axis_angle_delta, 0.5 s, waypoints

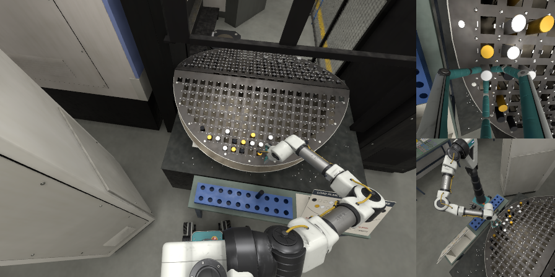R 533 -399 223, 36 -9 -93, 70 -63 33, 26, tips 0 -18 197, 17 11 200, -16 11 199. Base. Camera 40 -14 1363, 48 -1 -88, -4 -100 -1

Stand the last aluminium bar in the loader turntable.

position: -6.8 1.8 3.3; rotation: 0.11 0.87 0.47 7.5; gripper: 4.3; thumb: 0.0 -0.9 0.2; index: 0.7 0.3 0.0; middle: -0.7 0.4 0.0
base: 0.0 0.0 0.0
